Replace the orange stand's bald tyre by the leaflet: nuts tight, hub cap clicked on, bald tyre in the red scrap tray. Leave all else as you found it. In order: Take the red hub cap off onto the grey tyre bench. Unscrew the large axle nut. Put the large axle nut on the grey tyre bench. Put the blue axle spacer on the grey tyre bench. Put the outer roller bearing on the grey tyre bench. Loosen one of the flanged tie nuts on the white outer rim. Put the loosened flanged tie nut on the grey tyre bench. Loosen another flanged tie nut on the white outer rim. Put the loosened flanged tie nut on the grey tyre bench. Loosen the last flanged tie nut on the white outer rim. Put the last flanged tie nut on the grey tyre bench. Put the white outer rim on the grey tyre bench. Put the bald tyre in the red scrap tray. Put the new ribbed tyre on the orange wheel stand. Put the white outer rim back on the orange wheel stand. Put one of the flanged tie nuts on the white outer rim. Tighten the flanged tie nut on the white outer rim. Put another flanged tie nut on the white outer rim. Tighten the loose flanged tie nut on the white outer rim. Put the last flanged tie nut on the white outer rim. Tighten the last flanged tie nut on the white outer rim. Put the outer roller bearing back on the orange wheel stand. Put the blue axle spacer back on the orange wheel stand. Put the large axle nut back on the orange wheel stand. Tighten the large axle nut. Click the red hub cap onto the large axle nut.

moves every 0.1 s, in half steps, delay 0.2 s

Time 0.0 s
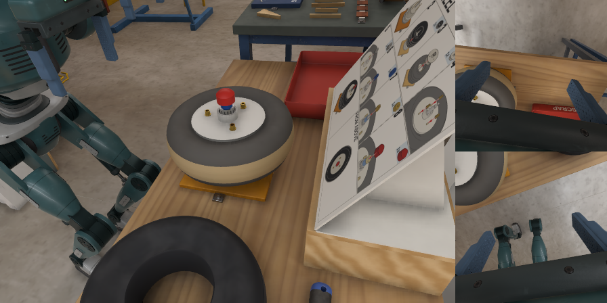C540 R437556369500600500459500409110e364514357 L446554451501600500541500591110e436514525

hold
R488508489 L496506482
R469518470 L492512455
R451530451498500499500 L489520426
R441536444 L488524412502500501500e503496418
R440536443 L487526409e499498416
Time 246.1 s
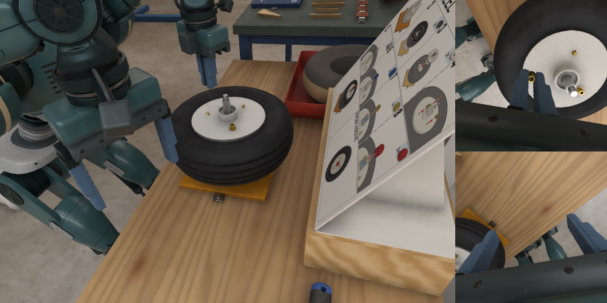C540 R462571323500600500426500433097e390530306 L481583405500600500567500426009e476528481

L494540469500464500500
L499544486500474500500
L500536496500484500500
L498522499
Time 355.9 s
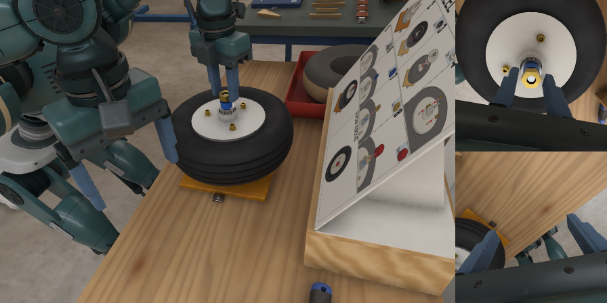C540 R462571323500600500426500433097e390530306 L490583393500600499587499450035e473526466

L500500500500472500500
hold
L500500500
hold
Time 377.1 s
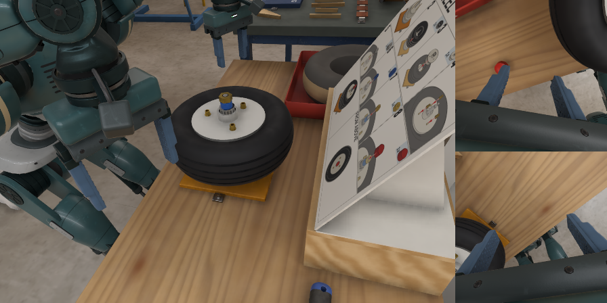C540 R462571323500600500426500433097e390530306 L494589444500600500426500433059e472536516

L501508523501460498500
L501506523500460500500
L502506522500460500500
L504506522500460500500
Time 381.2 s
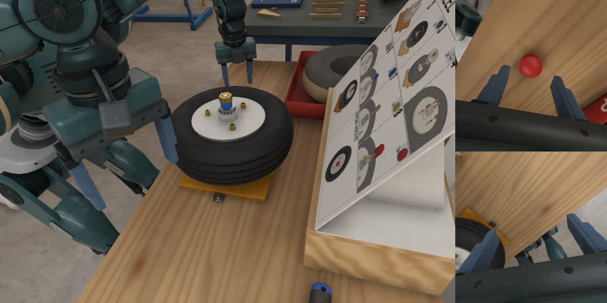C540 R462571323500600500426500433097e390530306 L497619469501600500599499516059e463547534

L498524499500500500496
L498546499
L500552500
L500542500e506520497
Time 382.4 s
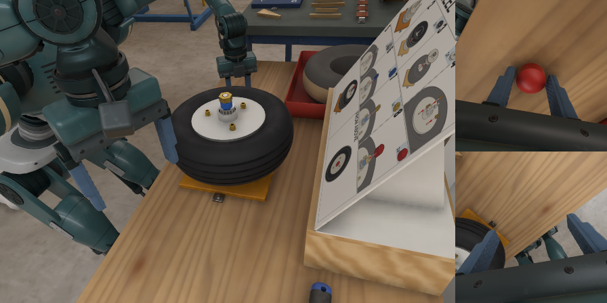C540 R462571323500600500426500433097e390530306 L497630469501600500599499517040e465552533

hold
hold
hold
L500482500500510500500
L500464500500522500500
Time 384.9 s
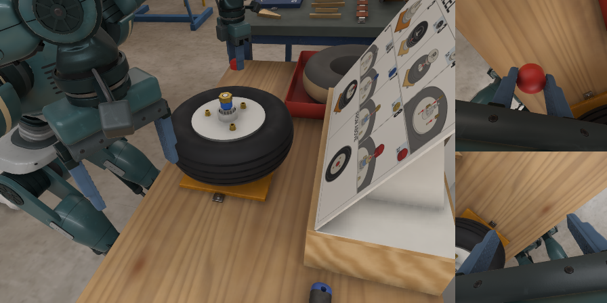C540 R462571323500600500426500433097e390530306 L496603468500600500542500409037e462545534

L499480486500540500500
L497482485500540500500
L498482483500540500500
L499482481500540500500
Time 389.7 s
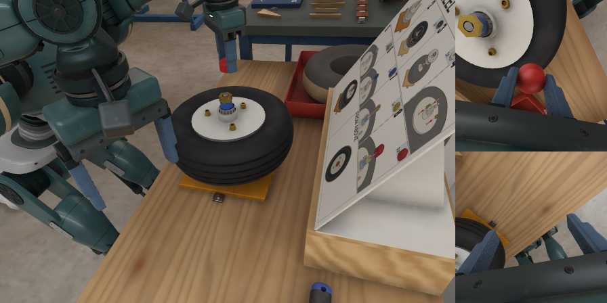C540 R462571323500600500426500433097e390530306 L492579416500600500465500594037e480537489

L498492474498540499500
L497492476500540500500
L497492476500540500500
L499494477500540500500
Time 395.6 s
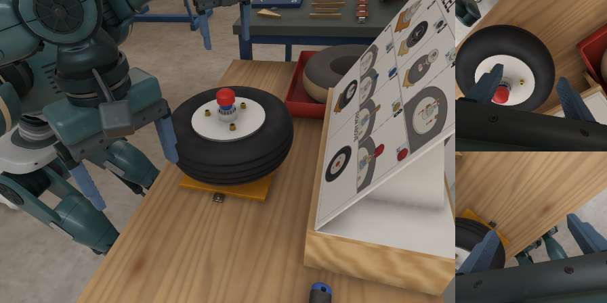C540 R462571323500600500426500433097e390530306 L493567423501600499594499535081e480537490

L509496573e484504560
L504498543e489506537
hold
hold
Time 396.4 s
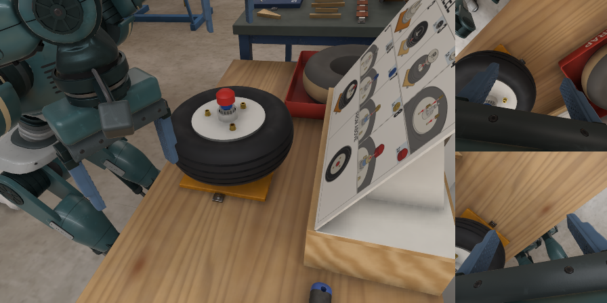C540 R462571323500600500426500433097e390530306 L495566441501600500594500535088e475537509

hold
hold
hold
hold
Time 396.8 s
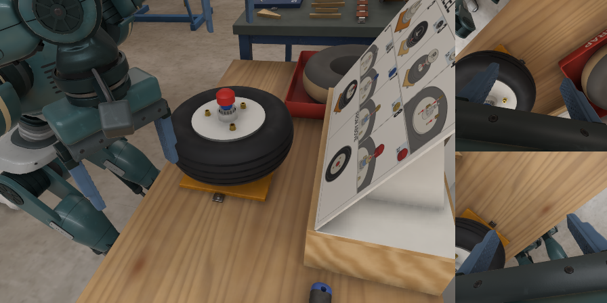C540 R462571323500600500426500433097e390530306 L495566441501600500594500535088e475537509

hold
hold
hold
hold
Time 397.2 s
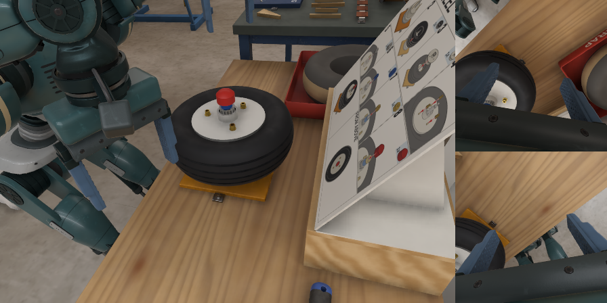C540 R462571323500600500426500433097e390530306 L495566441501600500594499535088e475537509

done
